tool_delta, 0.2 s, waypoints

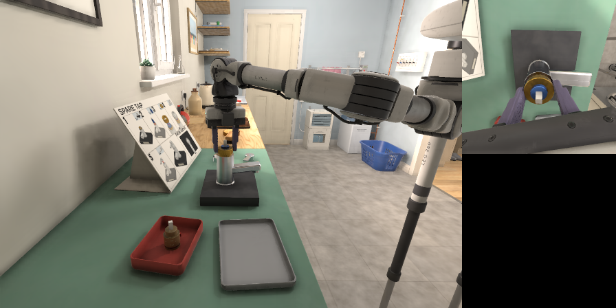R -16 236 716, 0 100 1, 97 0 24, 48. Camera 383, 0 34 94, 100 -1 0

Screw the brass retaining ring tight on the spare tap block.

R499500501501499560490
